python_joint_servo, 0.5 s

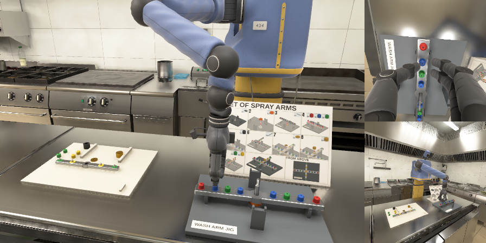R joints 90 32 -111 84 -69 2 -36, 848 -213 108, 0 0 -100, -100 2 0, 23, tips 0 -23 177, 15 22 178, -15 22 178. Torso joints 900. Base. Camera 1563 -193 565, -92 -17 -36, -18 98 0
arm.servo_j([1.569, 0.552, -1.931, 1.473, -1.212, 0.028, -0.621])
arm.gripper.move(0.023)
arm.move_thumb(0.000, -0.023, 0.177)
arm.move_index(0.015, 0.022, 0.178)
arm.move_middle(-0.015, 0.022, 0.178)
torso.move(0.900)
base.move(0.000, 0.000, 0.000)

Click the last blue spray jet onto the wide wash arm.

arm.servo_j([1.554, 0.565, -1.930, 1.505, -1.206, 0.007, -0.603])
arm.gripper.move(0.024)
arm.move_thumb(0.000, -0.024, 0.177)
arm.move_index(0.015, 0.023, 0.178)
